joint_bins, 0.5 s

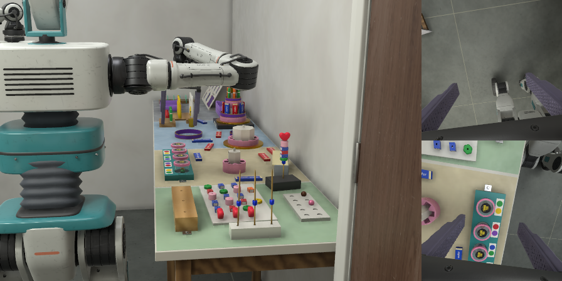R joints 70 84 -57 121 -81 100 37, 347 -370 202, 0 7 -100, 0 100 7, 100. L joints 120 42 -95 106 -65 98 -115, 406 172 312, 0 0 -100, 0 -100 0, 128. Torso joints 374. Base. Camera -1341 -281 556, 96 -11 -24, -12 -99 0

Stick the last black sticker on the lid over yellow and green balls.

121 129 124 130 121 120 127 152 128 128 128 128 128 128 128 255 128 128 128 128
